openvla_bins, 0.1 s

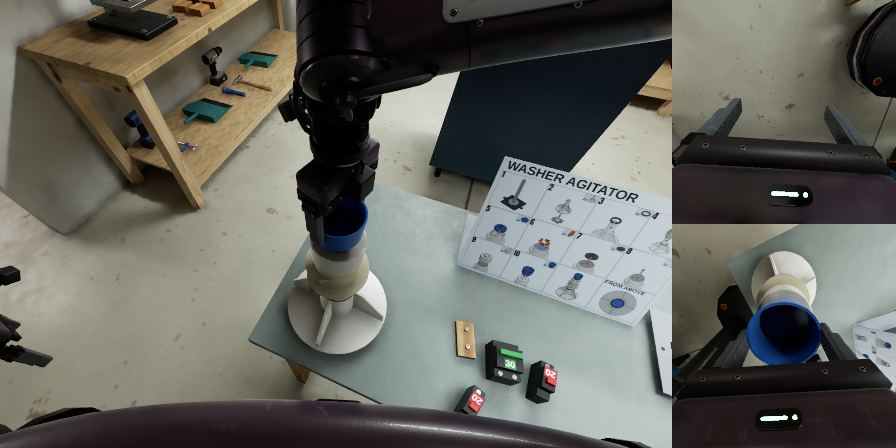R 4 -12 472, -1 58 82, 64 -63 45, 88. L -610 234 610, -1 58 81, 84 44 -31, 110. Base. Camera 1465, 0 -58 -81

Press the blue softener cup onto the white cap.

128 130 130 128 128 128 180 128 128 128 128 128 128 255 128 128 128
